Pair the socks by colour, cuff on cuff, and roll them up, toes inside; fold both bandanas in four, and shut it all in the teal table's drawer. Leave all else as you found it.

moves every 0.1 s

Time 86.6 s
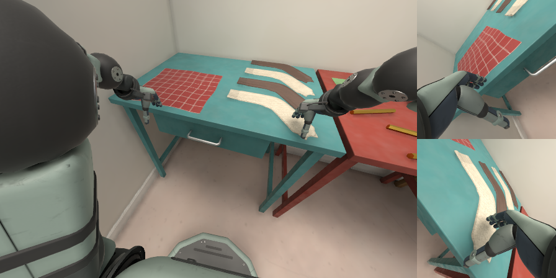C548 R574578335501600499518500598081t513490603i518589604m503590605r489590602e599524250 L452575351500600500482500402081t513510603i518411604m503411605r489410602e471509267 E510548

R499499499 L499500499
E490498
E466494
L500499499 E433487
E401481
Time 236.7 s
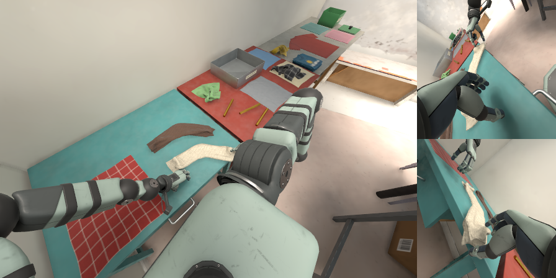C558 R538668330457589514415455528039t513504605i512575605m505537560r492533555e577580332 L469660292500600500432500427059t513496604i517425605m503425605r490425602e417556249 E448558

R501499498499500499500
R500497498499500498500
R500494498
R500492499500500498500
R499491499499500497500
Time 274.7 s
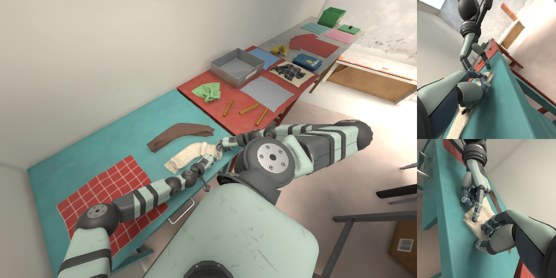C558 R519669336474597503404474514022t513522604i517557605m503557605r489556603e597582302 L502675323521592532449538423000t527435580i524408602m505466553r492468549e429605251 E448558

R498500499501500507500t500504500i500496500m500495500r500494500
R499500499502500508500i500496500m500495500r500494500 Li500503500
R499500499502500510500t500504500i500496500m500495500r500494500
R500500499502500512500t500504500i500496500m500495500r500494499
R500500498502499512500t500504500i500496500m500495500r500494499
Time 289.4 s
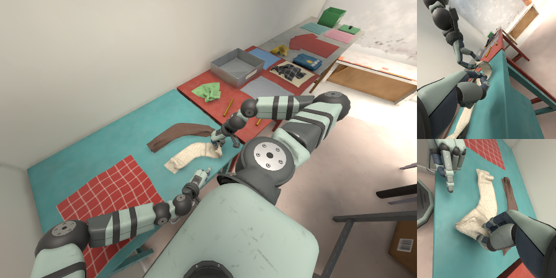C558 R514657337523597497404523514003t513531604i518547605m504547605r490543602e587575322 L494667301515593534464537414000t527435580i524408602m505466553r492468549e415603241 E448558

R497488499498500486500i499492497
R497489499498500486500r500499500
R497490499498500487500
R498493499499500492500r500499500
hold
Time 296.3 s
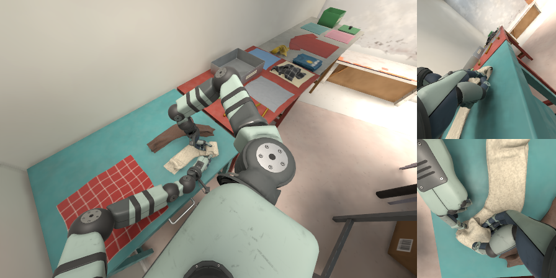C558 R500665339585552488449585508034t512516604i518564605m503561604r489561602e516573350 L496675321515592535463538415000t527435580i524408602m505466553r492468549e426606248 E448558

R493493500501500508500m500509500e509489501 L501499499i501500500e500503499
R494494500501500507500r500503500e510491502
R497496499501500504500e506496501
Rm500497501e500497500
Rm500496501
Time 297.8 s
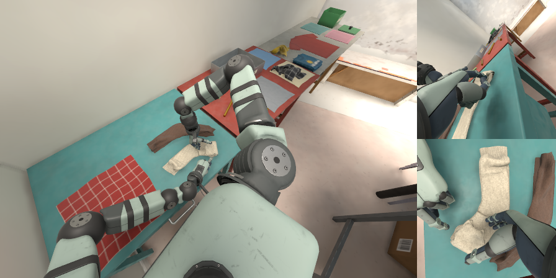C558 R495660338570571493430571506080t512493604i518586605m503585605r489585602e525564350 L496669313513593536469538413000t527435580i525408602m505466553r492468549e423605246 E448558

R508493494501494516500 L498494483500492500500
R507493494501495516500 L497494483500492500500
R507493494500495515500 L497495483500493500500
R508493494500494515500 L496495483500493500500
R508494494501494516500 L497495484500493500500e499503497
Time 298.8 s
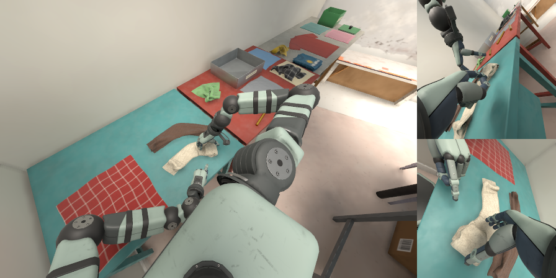C558 R501659336520598500403520489080t512493604i518586605m503585605r489586602e575578335 L492667302505593537489537408000t527435580i525408602m505466553r492468549e421606244 E448558

R510504500499495514500 L499501496500497501500
R510504500499496514500e522511475 L498500496500497500500
R510504501498496514500e518506478 L498500496500497500500
R509504501499495514500e515506480 L498501497500497500500
R509504501499496513500e512508482 L498501497500497500500
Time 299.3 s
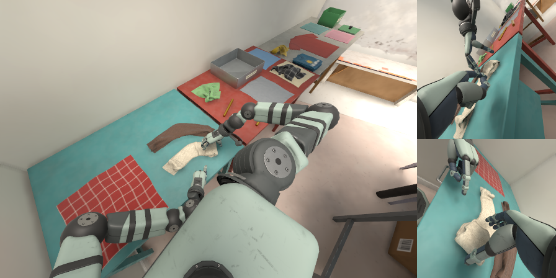C558 R505661337494600498402494481080t512493604i518586605m503585605r489586602e587584321 L491667301502593537494537407000t527435580i525408602m505466553r492468549e423606246 E448558

R507505500498498513500e509508485
R505505500498499513500
R504505500498499512500
R503505500498500511500
R503505499498500512500
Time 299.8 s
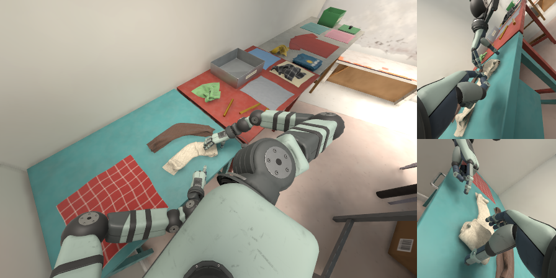C558 R507664337471595494407470480080t512493604i518586605m503585605r489586602e590588314 L491667301502593537495537407000t527435580i525408602m505466553r492468549e423606246 E448558

R503505499498500511500
R502503499499500507500
hold
hold
hold
hold
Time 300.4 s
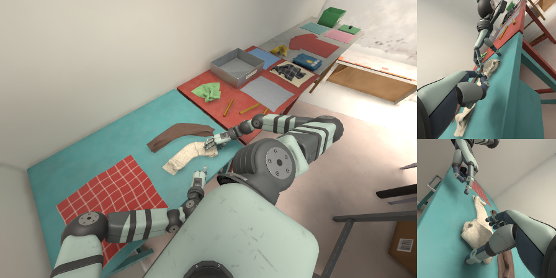C558 R507665337463592492410462480080t512493604i518586605m503585605r489586602e591590313 L491667301502593537495537407000t527435580i525408602m505466553r492468549e423606246 E448558

R499500498501500495500
R499502497501501490500
R498503497502501488500
R498503497502500488500
R499503498502500490500
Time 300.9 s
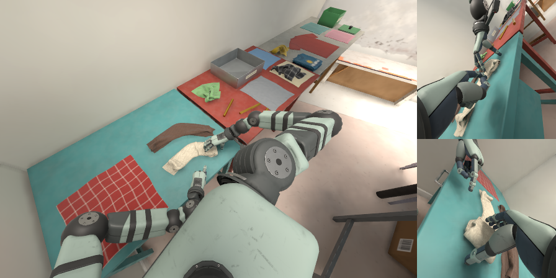C558 R507667336480598495404480480080t512493604i518586605m503585605r489586602e589588316 L491667301502593537495537407000t527435580i525408602m505466553r492468549e423606246 E448558

R499502498502500492500
R499502498502500492500
R500503499502500492500
hold
hold
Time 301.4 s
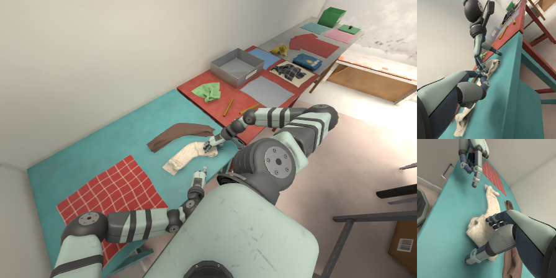C558 R507669336492600498402491480080t512493604i518586605m503585605r489586602e587586320 L491667301502593537495537407000t527435580i525408602m505466553r492468549e423606246 E448558

R500499498
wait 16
R501499499t500501500i500501500m500499500
R503500500t500505500i500498500m500496500r500497500
R504500500t500508500i500494500m500492500r500493500
R503500500t500505500i500491500m500494500r500490500
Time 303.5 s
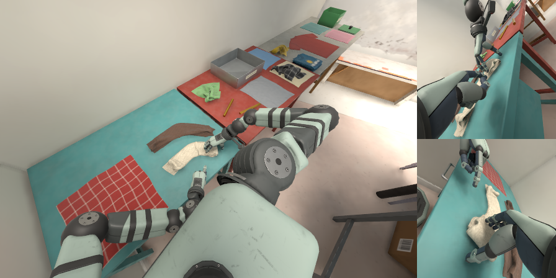C558 R508669337491600498402491480073t513497605i518583606m503582605r489583602e587586320 L491667301502593537495537407000t527435580i525408602m505466553r492468549e423606246 E448558

R503500500t500505500i500493499m500495500r500496500
R503499500t500504500i500499499m500495500r500496500
R503499500t500504500i500498500m500496500
R503500500t500504500m500499500r500495500
Rt500509500i500494500m500498500r500494500
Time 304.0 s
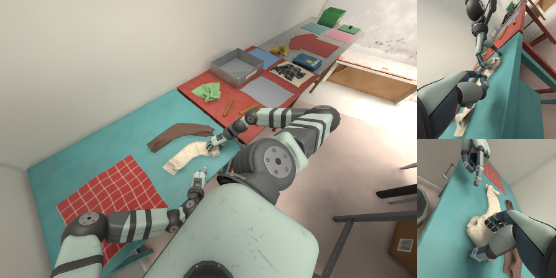C558 R510669337491600498402491480060t513503604i518576606m503575605r489575602e588586319 L491667301502593537495537407000t527435580i525408602m505466553r492468549e423606246 E448558

Rt500501500i500501500m500499500r500499500
Ri500500499r500502500
Rt500496500i500501500
hold
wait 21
R502499500500500504500t500501500m500499500r500499500
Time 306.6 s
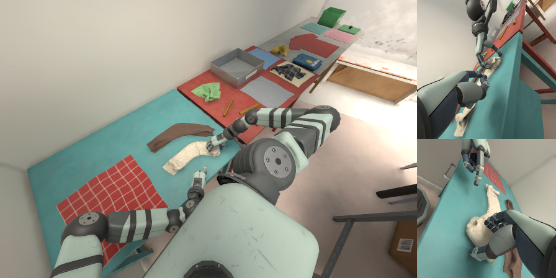C558 R510669337491600498402491480058t513504605i518575605m503574605r489575602e588586319 L491667301502593537495537407000t527435580i525408602m505466553r492468549e423606246 E448558

R503499501500500506500t500504500i500496500m500495500r500496500
R503500500500500505500t500508500i500493500m500492500r500492500
R502499500499500503500t500510500i500490500m500490500r500490500
R503499501499500502500t500511500i500489500m500489500r500489500
R503499501500500502500t500510500i500489500m500495500
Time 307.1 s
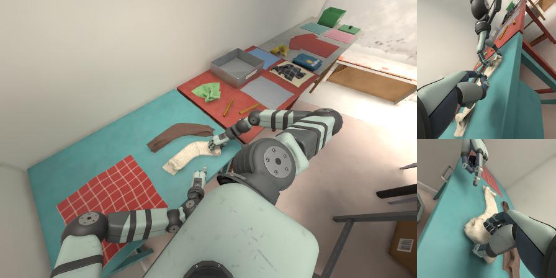C558 R511669338484599497403483480039t513514605i518565606m503564605r489565602e589587317 L491667301502593537495537407000t527435580i525408602m505466553r492468549e423606246 E448558

R503499500500500502500t500503500i500495500m500495500r500495500
R503500500500500503500t500503500i500496500m500496500r500496500
R503500501499500503500m500499500r500495500
R503499501499500503500t500508498i500494498m500498499r500493500
R503499500500500504500t501514497i500491498m500496499r500494500
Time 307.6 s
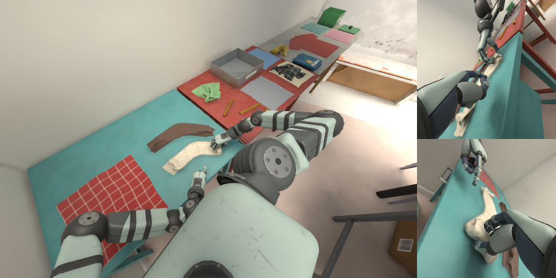C558 R512669339479598496404479480028t513519605i518559606m503559605r489558603e590587316 L491667301502593537495537407000t527435580i525408602m505466553r492468549e423606246 E448558

R503499500500500504500t501514497i500491498m500495499
Rr500497500
Rt500503500m500498500r500497500
R500500499t500499500i500498500r500496500
Rt500498500m500499500
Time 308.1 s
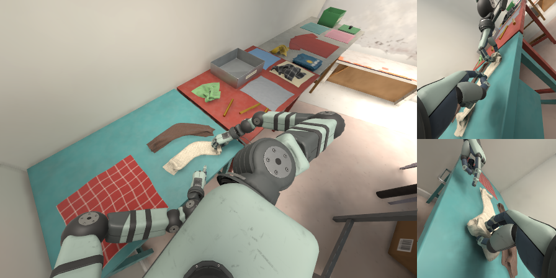C558 R513669339475597495405474480011t513530603i518551604m503555605r489551603e590587315 L491667301502593537495537407000t527435580i525408602m505466553r492468549e423606246 E448558

Rt500498500
Rt500498501i500499500r500498499
Rt500498501
Rt500498501i500501501m500500501
hold
hold
Ri500499500m500499500r500499500
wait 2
R500500499r500499500
hold
R500500499
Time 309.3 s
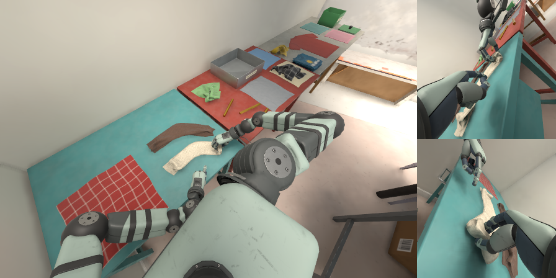C558 R513670339475597495405475480015t513525604i518551605m503553605r489548602e590587315 L491667301502593537495537407000t527435580i525408602m505466553r492468549e423606246 E448558

R500501499
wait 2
Rt500503500i500498500m500499500
Rt500507498i499495498m500498499
Rt501512497i499493498m500496499r500499500
Rt501513496i499492497m500496498r500498500
